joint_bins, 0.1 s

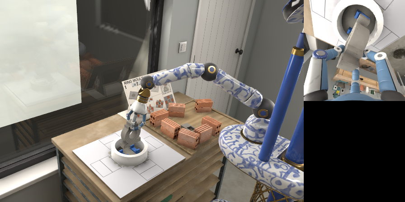R joints -23 60 44 58 -27 58 -123, 506 497 198, 0 34 -94, -100 1 0, 28, tips 0 -34 147, 11 11 143, -11 12 143. Torso joints 588. Base. Camera -385 1295 984, 62 -64 -46, -69 -72 7

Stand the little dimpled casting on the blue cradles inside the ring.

128 130 127 129 127 125 128 22 128 128 128 128 128 128 128 128 128 128 128 128 128
